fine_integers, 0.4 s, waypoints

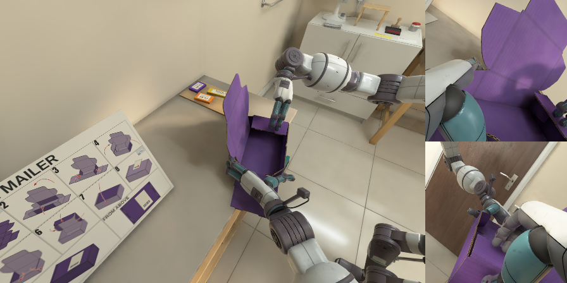R 711 -48 882, -10 39 -92, -22 89 40, 53, tips 22 23 153, 30 96 155, 6 97 154. L 675 142 837, 21 -92 -34, -97 -22 2, 119, tips 22 45 130, 31 -163 128, 6 -160 132. Base. Camera 581 588 1416, 38 -56 -74, -82 -58 2
71140,-4808,88218,3687,-30053,-6331,5335,2217,2275,15311,2988,9625,15478,649,9676,15418,67488,14154,83725,16564,-13034,11456,11900,2184,4520,12961,3067,-16325,12750,582,-15970,13220,0,0,0

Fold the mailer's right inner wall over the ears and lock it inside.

71152,-4680,88142,3693,-30042,-6353,5215,2105,2344,15327,2982,9650,15491,549,9584,15422,67485,14114,83538,16523,-13019,11409,11900,2171,4468,12947,2868,-15996,12970,589,-15987,13237,-12,12,4
